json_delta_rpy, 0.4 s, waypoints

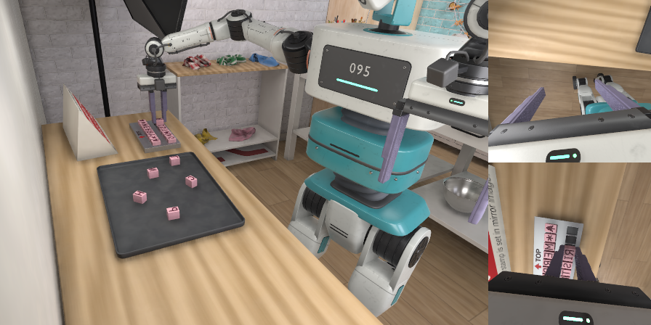R 242 -719 49, 0 0 -100, -98 22 0, 27. L 290 241 255, 0 0 -100, 4 -100 0, 128. Base. Camera 810 375 530, -60 -64 -48, -75 66 6

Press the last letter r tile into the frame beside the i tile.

{"right": {"position": {"x": -0.3, "y": -0.6, "z": -17.2}, "rotation": {"roll": -0.1, "pitch": 0.0, "yaw": 0.0}, "grip": 0.13}, "left": {"position": {"x": 0.0, "y": 0.1, "z": 0.0}}}
